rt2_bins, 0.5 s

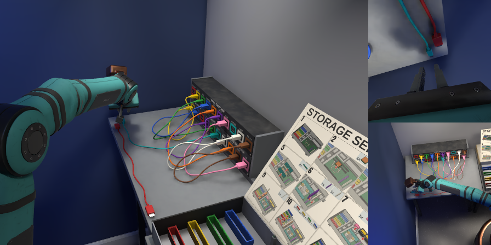R 936 132 68, 62 32 -71, -47 88 -1, 24. Camera -97 -401 641, 85 23 -48, 27 -96 2

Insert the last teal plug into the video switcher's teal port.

0 132 131 115 128 128 139 200
